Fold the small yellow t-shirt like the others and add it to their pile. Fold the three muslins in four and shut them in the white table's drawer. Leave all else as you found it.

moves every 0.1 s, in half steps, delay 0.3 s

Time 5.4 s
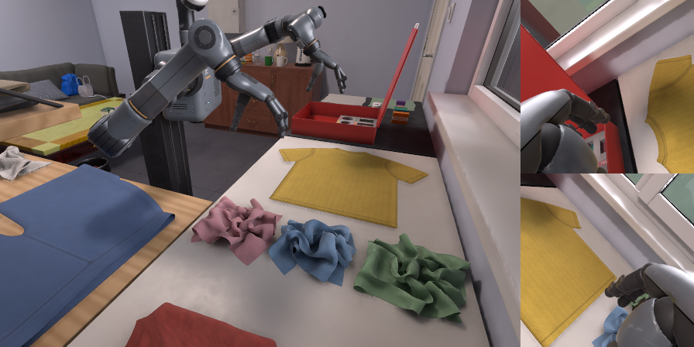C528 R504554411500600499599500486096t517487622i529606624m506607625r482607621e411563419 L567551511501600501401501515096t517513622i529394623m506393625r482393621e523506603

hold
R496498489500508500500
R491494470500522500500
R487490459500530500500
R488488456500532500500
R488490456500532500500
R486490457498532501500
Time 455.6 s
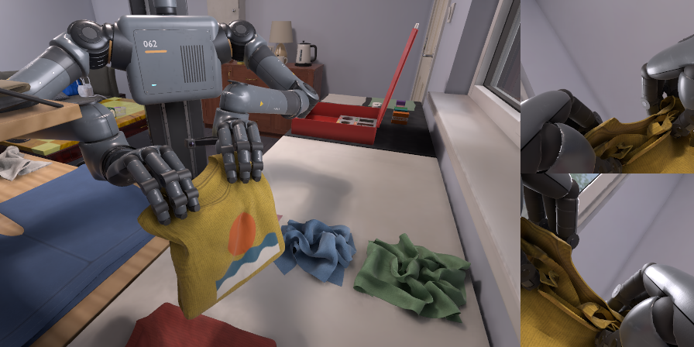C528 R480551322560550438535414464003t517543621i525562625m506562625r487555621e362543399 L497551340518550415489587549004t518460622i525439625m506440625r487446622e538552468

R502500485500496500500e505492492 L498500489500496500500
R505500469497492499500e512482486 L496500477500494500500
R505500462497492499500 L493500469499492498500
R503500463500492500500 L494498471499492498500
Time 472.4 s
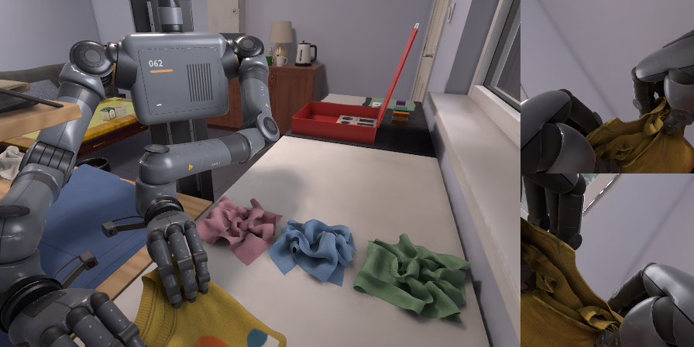C528 R470580288570560462552420471003t517542621i525561625m506562626r487555621e384571391 L479580311540559430471581551004t518461622i525440625m506440625r487446621e505566433

R485514507502496508500r500498500 L485514507505498504500e493490492
R487516506502496508500 L487516506505498504500e493492492
R490516503503498505500 L489518504507498503500e493492492
R490518503503498505500 L490518503507498503500e493492492
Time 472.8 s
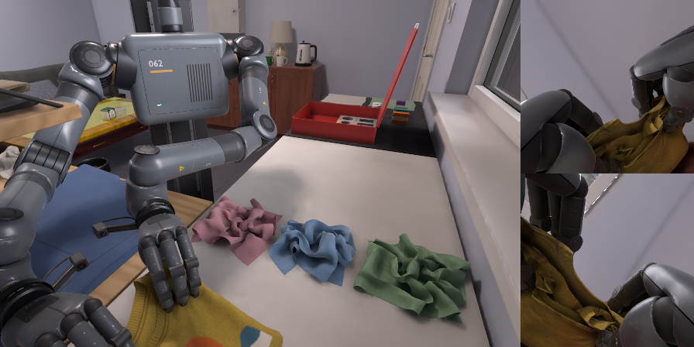C528 R466584290568564465557423470003t517542621i525561625m506562626r487555621e381571392 L475583312540564434467577554004t518461622i525440625m506441625r487446621e503564431

R490516503503498505500 L489516504504498502500e491492493
R490518503503498505500 L490518506505498504500e491492493
R490518503501498506500 L490516506507498503500e493490492
R490518503501498506500 L490516503507498503500e491490493
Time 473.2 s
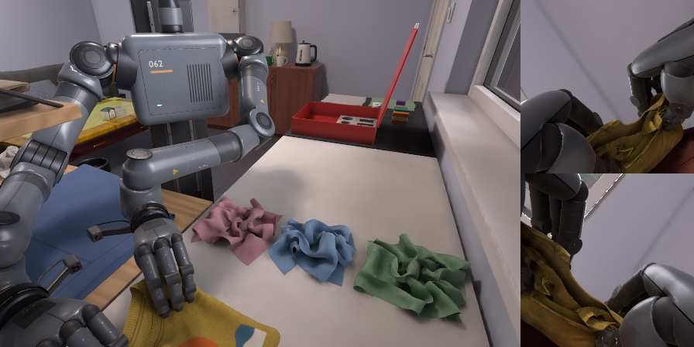C528 R464588290566567467560426470003t518542622i525561625m506562626r487554622e380571392 L473587313539567437464574556004t518461622i525440625m506441625r487446621e501562429

R491516505503498505500m500486494 L490516503504498502500e490492495
R493510504 L493510504
L497504502501500502500
hold
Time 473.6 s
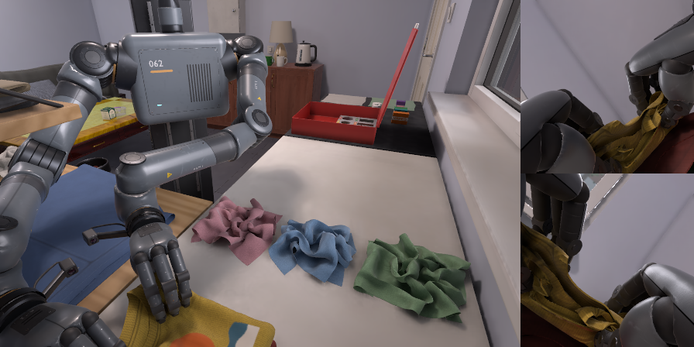C528 R462591291564571469564429469003t518542622i525561625m506562626r487554622e379570392 L471591314539570440462571559004t518461622i525440625m506441625r487446621e499560428

hold
L500500500
hold
hold
hold
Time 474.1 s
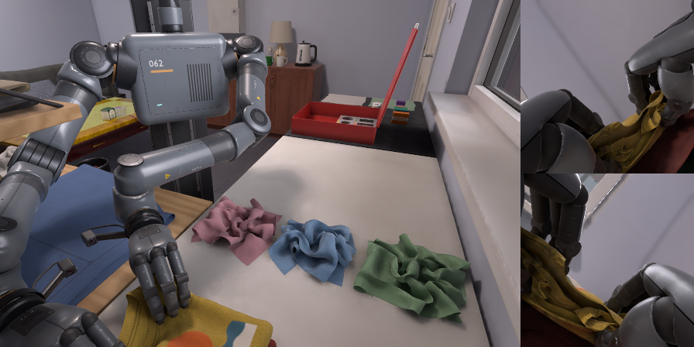C528 R462592292564571470564429469003t518542622i525561625m506562626r487554622e379570392 L471592314539570440461571559004t518461622i525440625m506441625r487446621e499560428

hold
R502500499 L501498497
R503498498t504527486i498478491m500487494 L501496497502500499500t504470486i498522491m500512495e502488492
R503496498t502520491i499482493m500489495r500500499 L500496496t502477490i499517493m500509496r500501500e503482489
R503494498t500504498i499492497m500495497r500504499 L502496496t500493497i499507497m500503498r500496500e504484491
R506492499t499493502i500498499m500498499r499506499 L502494496t499504500i500500499m500499499r499494499e505486492
R506492499t499491502i500500499m500499499r499507500 L502496496t499504501r499494499e503486493
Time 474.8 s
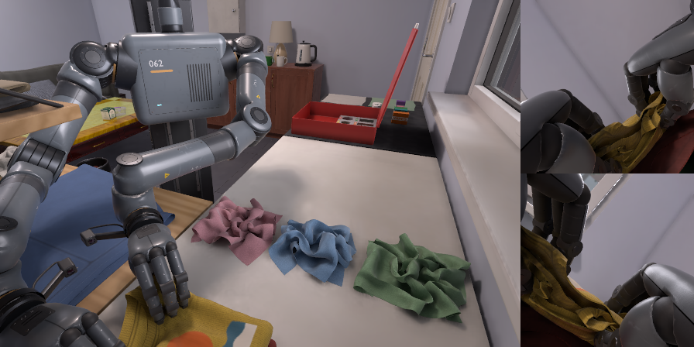C528 R462591291564571470564430469003t518541622i525561625m506562626r487554621e379570392 L471591314539571441461571559004t518462623i525441625m506441625r487446622e500558427

R503494498t500490501i500503499m500502499r499506500 L502494496t500507501i500496500m500497500r499493500e503486493
R503496498i500502500r500503500 L501496497m500497500r500496500e504486495
R504496500t500492500i500504500m500504500r500504500 L502496496t500507500i501494500m500494500r500495500e500488493
R504494500t500497500 L503496498t500502500i500498500m500498500r500498500e503488493
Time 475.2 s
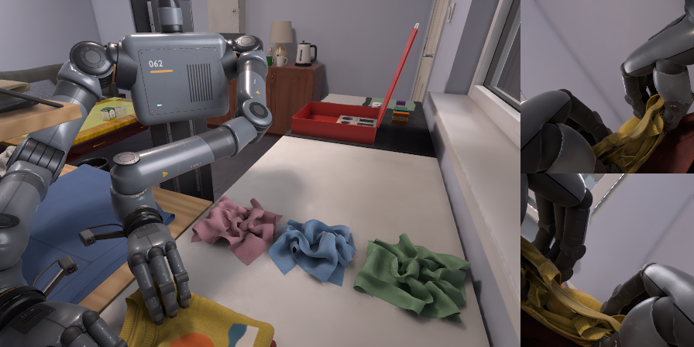C528 R463590291564571470564430469013t517532624i525561624m506561624r486562621e379569391 L471590313539571441461571559012t517468624i525439625m506439624r486439621e500555425

R503496498t500497500i500505500m500505500r500505500 L503496498t500504500i500496500m500496500r500495500e503488493
R503496498 L502494496501500502500t500501500i500498500m500498500r500497500e501488495
R504496500t500497500i500505500m500505500r500505500 L501496497t500504500i500495500m500495500r500495500e501492497
R504496500i500503500r500503500 L501496497t500501500i500498500m500498500r500498500
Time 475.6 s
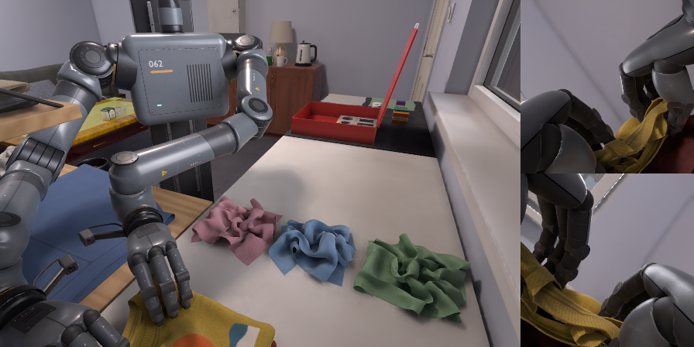C528 R463589291564571470564430469023t517526623i525566624m506566624r486566621e379569391 L472589312539571441461571559022t517473624i525434625m506434625r486434621e501553424

R503496498t500495500i500505500m500505500r500505500 L501496497t500505500i501495500m500495500r500495500
R503496498t500497500i500502500m500502500r500502500 L501496497t500502500i500498500m500498500r500498500
R503496498t500495500i500505500m500505500r500505500 L502496496t500506500i501494500m500494500r499494500
R504494500t500497500i500502500m500502500r500503500 L502496496t500502500i500499500m500499500r500499500
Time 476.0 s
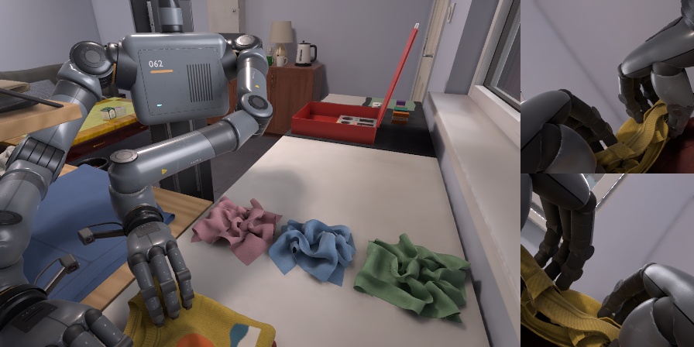C528 R464588290564571470564430469031t517523623i526571624m506571624r485571621e380569390 L472588311539571441461570559029t517476624i526430625m506430625r485430621e501551423

R504494500t500494500i501506500m500506500r499506500 L503496498t500506500i501494500m500494500r499494500
R503496498t500498500i500502500m500502500r500502500 L503496498t500502500i500499500m500499500r500499500
R503496498t500494500i501506500m500506500r500505500 L502494496t500507500i501494500m500493500r499494500
R503496498499500498500t500498500i500502500m500502500r500502500 Lt500502500i500499500m500499500r500499500
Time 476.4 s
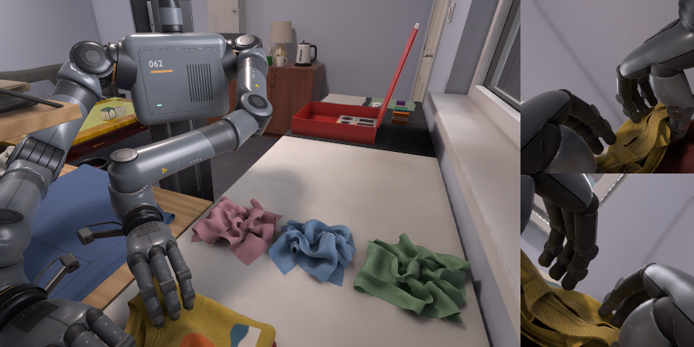C528 R465587290564571470564430469040t517518623i526575624m506575624r485576621e380568390 L472587311539571441461570559039t517481624i526426625m506426625r485425621e501551423

R503496498t500494500i501506500m500506500r499506500 L501496497t500506500i501494500m500494500r499494500
R504496500t500498500i500502500m500502500r500502500 L503496498t500501500i500498500m500499500r500498500
R504496500t500494500i501506500m500506500r499506500 L503496498t500506500i501493500m500493500r499493500
R502496499 L501496497t500505500
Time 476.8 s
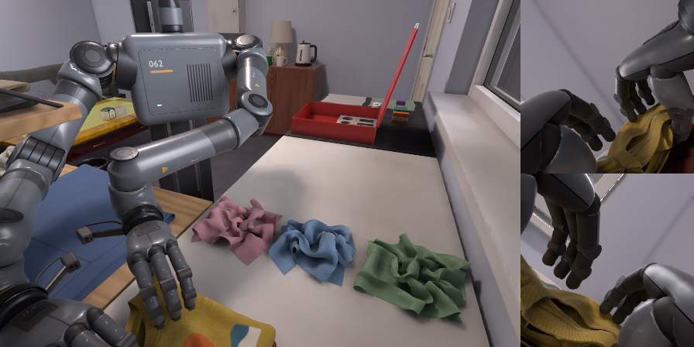C528 R466586289564570470563429469050t517514623i527580624m506580624r484580621e381568389 L473586310539571441461570559048t517486624i526421625m506421625r485421621e500550423

R495498503t500496500 L494498501
R485500507 L486500508
R482500509 L483500510
R482500509 L485498509
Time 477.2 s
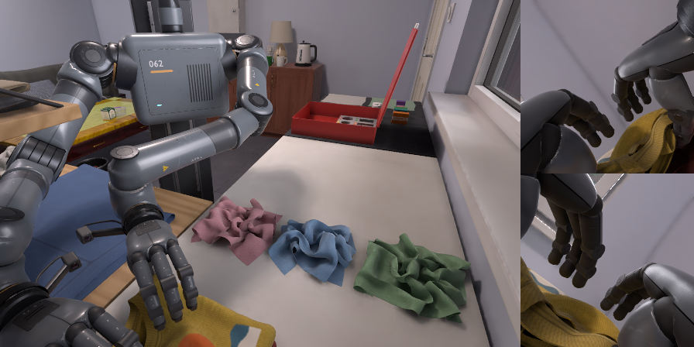C528 R466586289564570470564429469061t517508624i527586624m506586624r484586621e381568389 L473586310538571441461570559060t517491624i527415625m506414625r484414621e500550423

R482500509 L485500509
R483500506 L485500509
R484500508 L483500510
R482502509e480498505 L483500510
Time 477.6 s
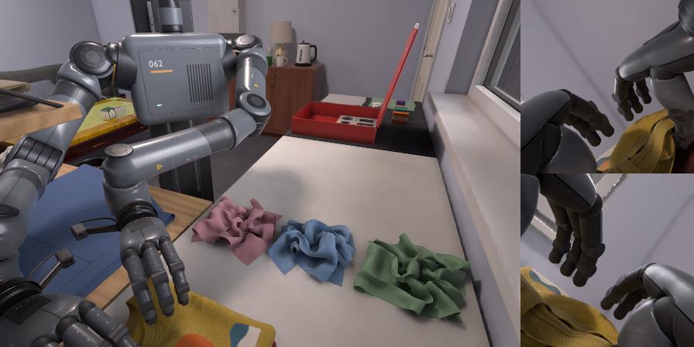C528 R462586291564570469563429469062t517508624i527586624m506586624r484586621e377569391 L469586312538571441461570559061t516492624i527414625m506414625r484414621e499551423

R480500510 L482498513
R477498512 L482498516
R477500512 L482498520
R476498510 L482498520e502498499
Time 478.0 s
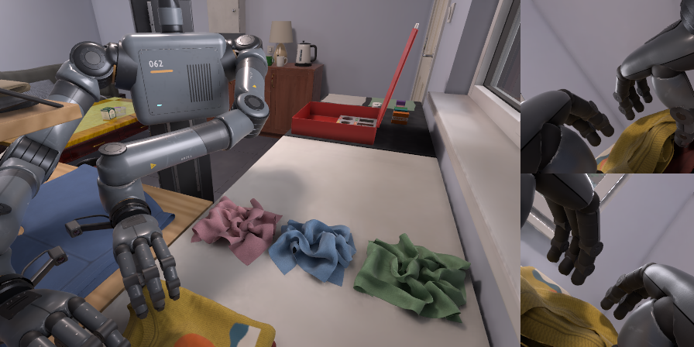C528 R458586293564570469564429470061t517508624i527586624m506586624r484586621e373569393 L465586314538571441461570559061t516492624i527414625m506414625r484414621e498552423

R477498512 L482498520
R477498512 L481498519
R477500512 L481498519
R477498512 L481498519
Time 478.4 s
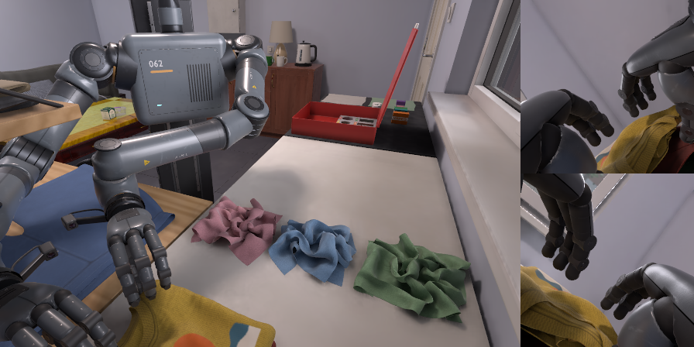C528 R453586296564571469564429470062t517508624i527586624m506586624r484586621e368570396 L461585318539571441461570559061t516492624i527414625m506414625r484414621e498552423

R477500512 L482498520
R478498511 L484498519
R487498506 L490500511
R497500502
